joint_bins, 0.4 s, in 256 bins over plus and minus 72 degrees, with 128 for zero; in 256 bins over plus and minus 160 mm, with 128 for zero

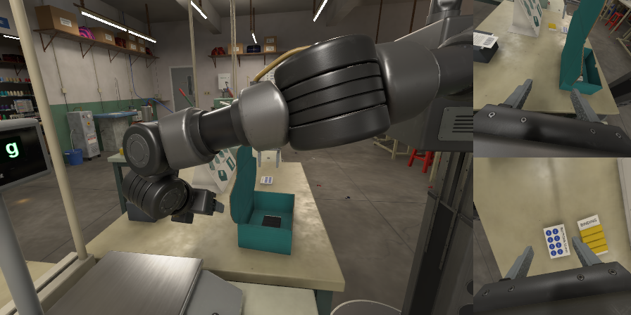R joints 77 52 -95 93 -65 3 39, 509 -339 93, 0 26 -97, 100 1 0, 76. L joints 82 39 -101 55 -54 57 23, 613 274 184, -6 -82 -57, -100 7 1, 76. Torso joints 808. Base. Camera 418 744 454, 22 -93 -28, -98 -22 -3

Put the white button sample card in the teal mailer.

128 129 128 122 128 131 121 176 128 128 128 128 128 128 128 176 128 128 128 128
